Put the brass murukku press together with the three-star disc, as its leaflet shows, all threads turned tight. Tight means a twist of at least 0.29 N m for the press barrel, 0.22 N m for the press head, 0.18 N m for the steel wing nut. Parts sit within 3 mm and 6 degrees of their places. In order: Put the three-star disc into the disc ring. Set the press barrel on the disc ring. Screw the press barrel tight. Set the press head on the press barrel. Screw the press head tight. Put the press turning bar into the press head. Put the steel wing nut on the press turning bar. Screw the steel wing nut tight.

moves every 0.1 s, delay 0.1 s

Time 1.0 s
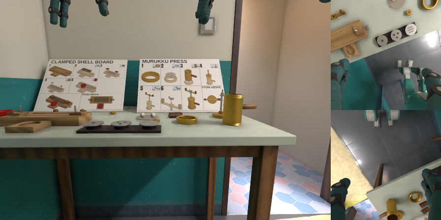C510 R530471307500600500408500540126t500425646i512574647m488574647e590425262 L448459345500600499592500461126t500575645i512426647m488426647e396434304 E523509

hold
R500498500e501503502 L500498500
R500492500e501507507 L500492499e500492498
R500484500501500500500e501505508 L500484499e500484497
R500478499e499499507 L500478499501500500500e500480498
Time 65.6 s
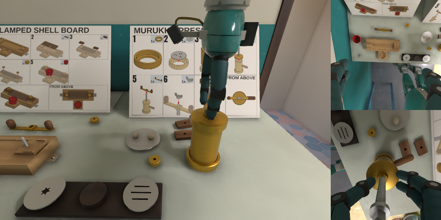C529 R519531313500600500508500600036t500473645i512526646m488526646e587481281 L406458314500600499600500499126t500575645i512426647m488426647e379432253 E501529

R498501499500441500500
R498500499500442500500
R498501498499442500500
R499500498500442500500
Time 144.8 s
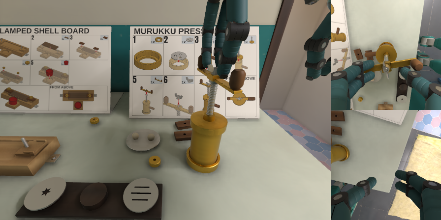C529 R569516317500600500595500531033t500474645i512525647m488525646e618462261 L519511311501600500496500400047t500535645i512471647m488471647e447452289 E501529

Lt500498500
hold
L500496500
L500488500500500501500
L500481500
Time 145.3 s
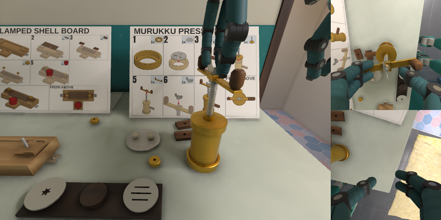C529 R569516317500600500595500531033t500474645i512525647m488525646e618462261 L519511311501600500496500400045t500532645i512470647m488470647e448451289 E501529

L500477499
L499480499
L499485498
L498485491
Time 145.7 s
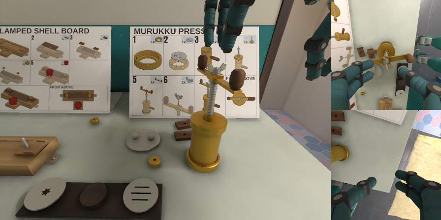C529 R569516317500600500595500531033t500474645i512525647m488525646e618463261 L519502311500600500496500400045t500532645i512470647m488470647e448447288 E501529

L497480483
L496477477
L495477473500500501500
L495480476
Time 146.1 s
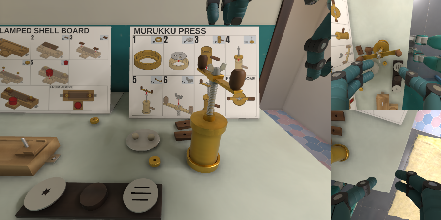C529 R569516317500600500595500531033t500474645i512525647m488525646e618463261 L517493305500600500496500400045t500532645i512470647m488470647e446442287 E501529

L497486482
L498493491
L500497496
hold
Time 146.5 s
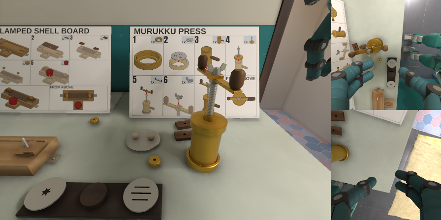C529 R569516317500600500595500531033t500474645i512525647m488525646e618463261 L516487297500600501496501400045t500532645i512470647m488470647e443437286 E501529

hold
hold
hold
hold
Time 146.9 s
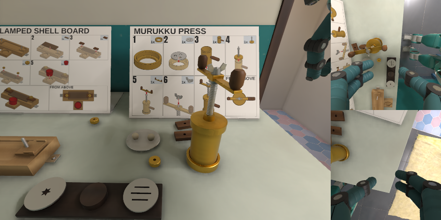C529 R569516317500600500595500531033t500474645i512525647m488525646e618463261 L516486296500600500496500400045t500532645i512470647m488470647e444437286 E501529

hold
hold
hold
hold
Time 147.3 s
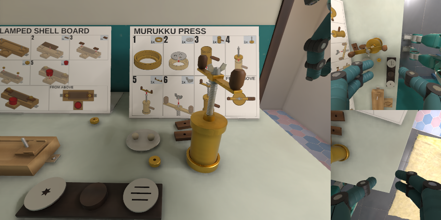C529 R569516317500600500595500531033t500474645i512525647m488525646e618463261 L516486296499600500496500400045t500532645i512470647m488470647e444437286 E501529

done
